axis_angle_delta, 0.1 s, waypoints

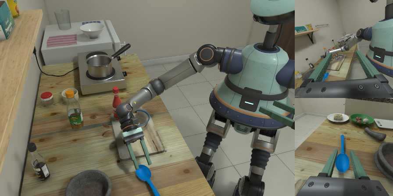R 582 -287 70, 51 68 -52, 80 -61 -2, 40. L 393 68 353, -39 -92 -7, -90 39 -21, 80. Camera 1074 18 808, -70 -40 -59, -49 87 -1

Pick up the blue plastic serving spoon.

right position: 0.6 0.8 -0.8; rotation: 0.00 0.00 1.00 3.5
